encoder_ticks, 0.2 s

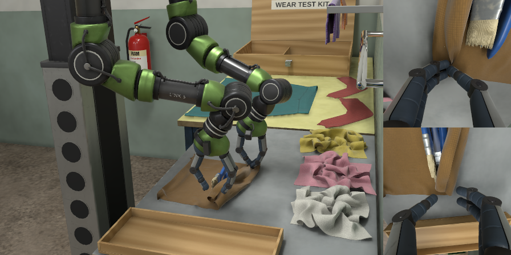R joints -13 -10 89 9 -115 14, 315 -152 860, 5 0 -100, 100 0 5, 34, tips 0 -26 145, 12 25 147, -12 25 147. L joints -19 3 67 12 -108 19, 357 101 819, 0 0 -100, -100 1 0, 0, tips 0 7 146, 12 -4 147, -12 -4 147. Torso joints 824. Base. Camera 628 -1185 1405, -32 89 -34, 95 32 -5
1899,1935,3058,2149,741,2210,34,0,-26,145,12,25,147,-12,25,147,1830,2080,2816,2189,818,2259,0,0,7,146,12,-4,147,-12,-4,147,824,0,0,2048

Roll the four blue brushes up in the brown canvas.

1899,1935,3058,2149,741,2210,34,0,-27,146,12,25,147,-12,25,147,1829,2075,2834,2190,806,2263,0,0,-18,131,12,14,137,-12,16,137,824,0,0,2048
